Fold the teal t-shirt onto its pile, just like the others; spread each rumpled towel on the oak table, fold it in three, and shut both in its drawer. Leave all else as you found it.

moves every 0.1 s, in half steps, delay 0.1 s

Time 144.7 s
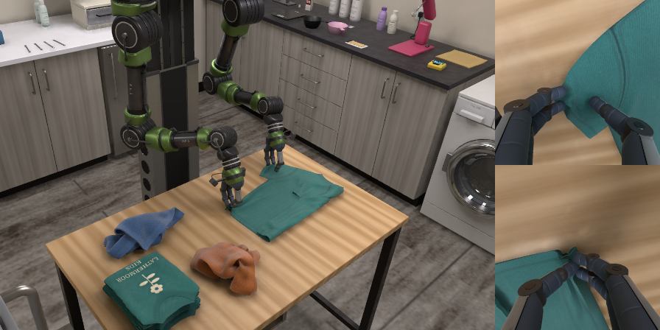C534 R494750566496600504440494580000t500493645i512503647m488504646e409712612 L534753631500600500541500409033t500525645i512476647m488475647e473704714

Lm500501500
Lm500501500
L498506501
L498504501
hold
Lt500501500
Lm500502500
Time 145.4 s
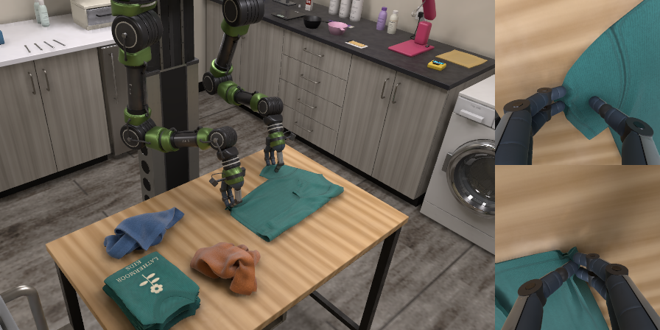C534 R494750566496600504440494580000t500493645i512503647m488504646e409712612 L534754631500600500541500409032t500525645i512476647m488476646e473704714

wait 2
Lt500496500i500505500m500505500
L499504498
L500504496i500505500
L501504494t500496500i500505500m500504500
L501504494t500496500i500505500m500504500
L501504494t500496500i500505500m500504500
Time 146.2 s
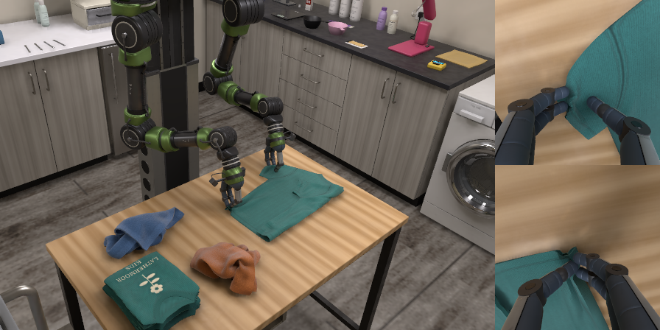C534 R494750566496600504440494580000t500493645i512503647m488504646e409712612 L534754631500600500541500409024t500521645i512480647m488480646e473704714

L501506494t500496501i500505500m500504501
L501504494t500496501i500505500m500504501
L501504494t500496500i500505500m500504500
L501506494t500495500i500505500m500505500
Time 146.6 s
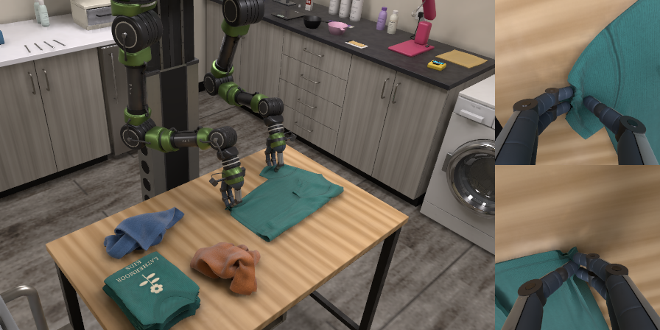C534 R494750566496600504440494580000t500493645i512503647m488504646e409712612 L534753630500600500541500409015t500517646i512486647m488483647e474705713

L502506496t500495500i500505500m500505500
Lt500495500i500505500m500505500
Lt500495500i500506500m500505500
Lt500495500i500506500m500505500
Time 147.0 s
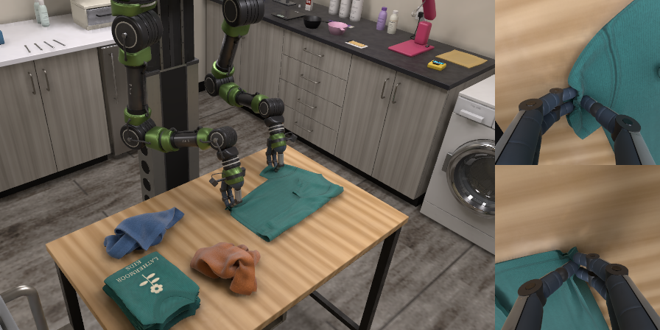C534 R494750566496600504440494580000t500493645i512503647m488504646e409712612 L535753629500600499541500409005t500512646i512491647m488488647e475705712

Lt500495500i500506500m500505500
Lt500499500i500506499m500505500
Li500506499m500505500
L498506501i500502499m500506500
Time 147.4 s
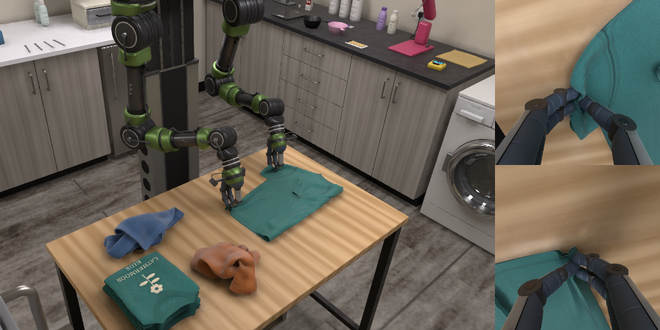C534 R494750566496600504440494580000t500493645i512503647m488504646e409712612 L535753629500600499541500409000t500510646i512495648m488493647e475705712

Li500502499m500506500
L498506501t500494498i500506498m500504498
Lt500482491i500516493m500513493
Lt500472483i500524487m500521487
Lt500468479i500527484m500525485
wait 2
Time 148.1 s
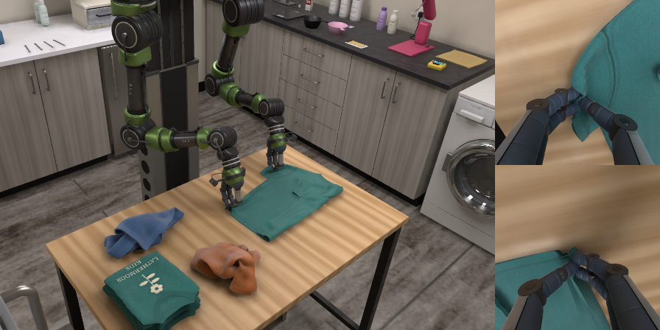C534 R494750566496600504440494580000t500493645i512503647m488504646e409712612 L535753629500600500541500409000t500508645i512496647m488496646e475705712

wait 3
R500498500501500502500 L500498500501500502500
R500494500502500503500 L500492500505500504500
R501490497505500504500 L503480498506500506500
R502488496506500506500 L504470495509500506500
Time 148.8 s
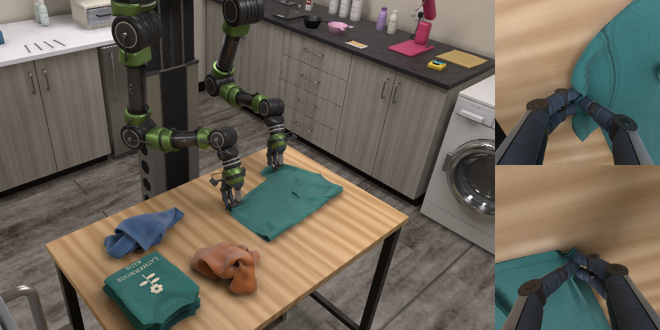C534 R494750566496600505440494580000t500493645i512503647m488504646e409712612 L535753629499600501541501409000t500508645i512496647m488496646e475706712

R504486495509500506500 L509462492510498508500
R504484495511500510500 L513458487511500510500
R506484491511500510500 L517456482512500512500
R510486489511500510500 L521458477512500512500
